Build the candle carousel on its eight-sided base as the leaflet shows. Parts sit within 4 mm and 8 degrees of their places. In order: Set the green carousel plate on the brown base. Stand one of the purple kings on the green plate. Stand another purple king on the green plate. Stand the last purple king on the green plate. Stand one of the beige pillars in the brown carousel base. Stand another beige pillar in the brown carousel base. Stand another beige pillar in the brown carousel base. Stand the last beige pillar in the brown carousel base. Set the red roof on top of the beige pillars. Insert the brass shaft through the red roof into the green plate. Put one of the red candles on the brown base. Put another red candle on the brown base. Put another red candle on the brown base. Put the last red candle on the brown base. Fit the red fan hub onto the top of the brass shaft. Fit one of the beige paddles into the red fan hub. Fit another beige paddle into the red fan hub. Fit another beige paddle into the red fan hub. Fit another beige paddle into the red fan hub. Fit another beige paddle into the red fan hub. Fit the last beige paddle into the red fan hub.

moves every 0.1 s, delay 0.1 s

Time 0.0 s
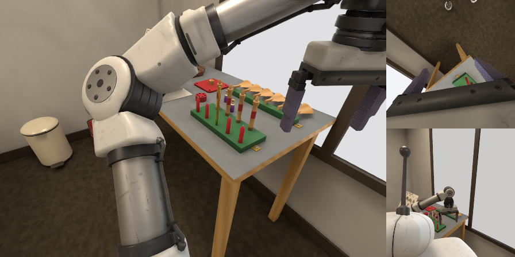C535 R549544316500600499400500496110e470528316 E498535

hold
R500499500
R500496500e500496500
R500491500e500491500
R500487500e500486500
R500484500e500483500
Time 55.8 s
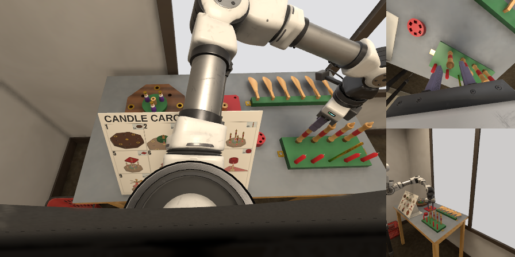C560 R594629328500600500572500569040e507547339 E498560

R500526500
R500522500
R500517500500500500460
R500509500
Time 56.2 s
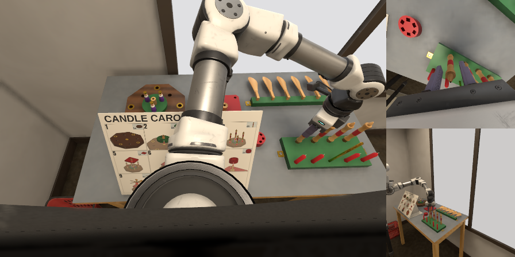C560 R594639328500600500572500569040e509552340 E498560

hold
R500500500
hold
hold
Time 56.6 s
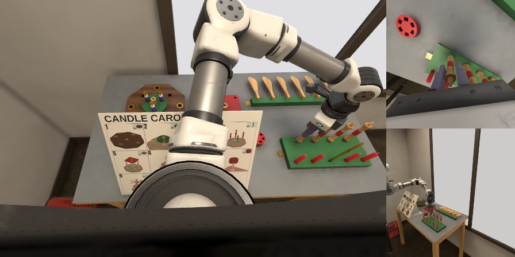C560 R594641328500600500572500569020e509553340 E498560

hold
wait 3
R500489500e497498500
R499478500
R496476500
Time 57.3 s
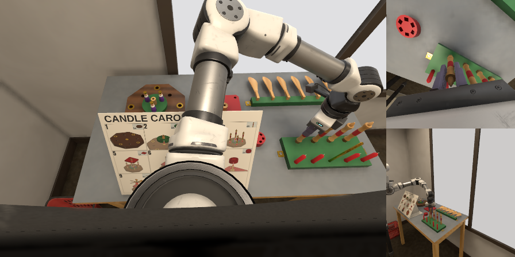C560 R594641328500600500572500569019e509553340 E498560

R490481501
R475486505
R458490510
R444492515
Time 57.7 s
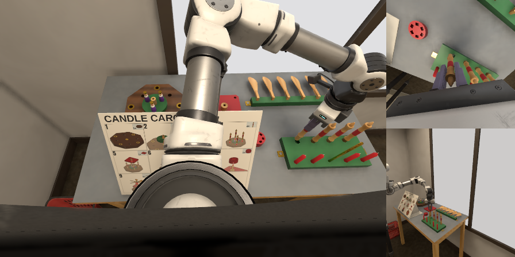C560 R589631329500600500572500569019e502548340 E498560

R437494519
R435495523500499501500
R436497525500498501500e436506487
R436498527499496501500e437516485
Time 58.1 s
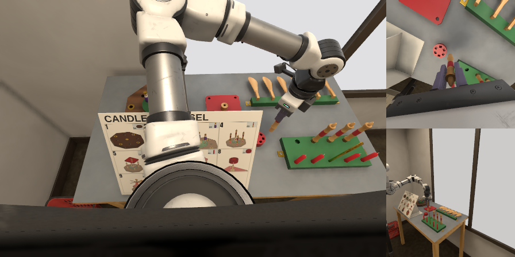C560 R565628337501600500572499570019e477544337 E498560

R437498529499494501500e441512480
R438498531500492501500
R439498532500492500500
R440499533500493500500
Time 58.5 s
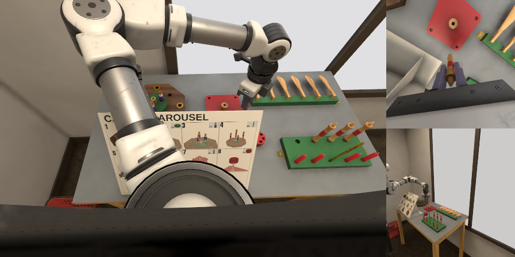C560 R542627347500600499567500574019e453548328 E498560

R440499534500493501500
R441498536501492501500
R441498536501492500500
R441498535500493500500
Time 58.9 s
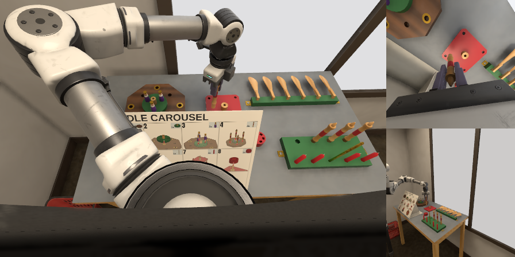C560 R513626363500600500557500582019e438548318 E498560

R440498534500493501500
R440498533500493501500
R439498530501492500500
R436499525501492500500
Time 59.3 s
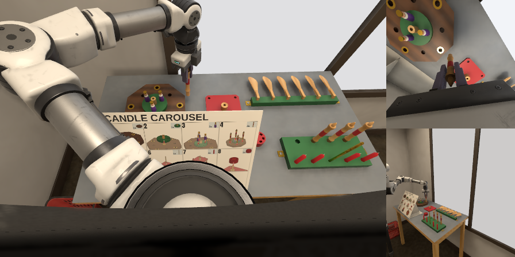C560 R488625378500600499549500587019e430550311 E498560

R435499520500493501500
R435502513500495501500e486510486
R438505506500496500500
R447510498
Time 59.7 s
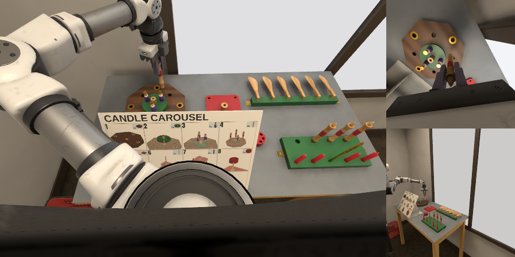C560 R461626386500600499540500592019e424553305 E498560

R459514493
R475516492
R488513493
R496508496
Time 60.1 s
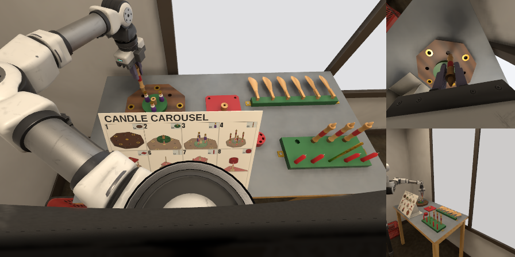C560 R444631385501600499538500593019e419557299 E498560

hold
hold
hold
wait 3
R500504500
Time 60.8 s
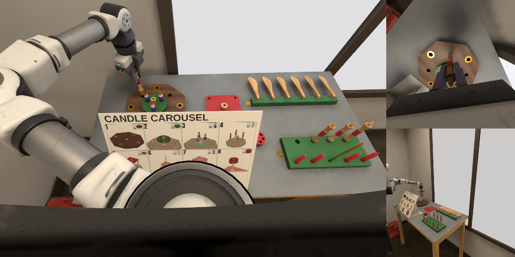C560 R443633384500600500538500593019e418558298 E498560

R500507500
R500508500
R500507501
R500507500
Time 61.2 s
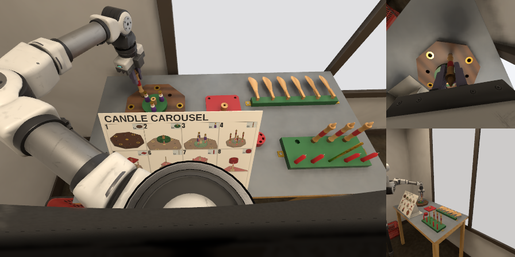C560 R443636384500600499538500593019e418559298 E498560

R500508500
R500509500
R500510500
R500507500
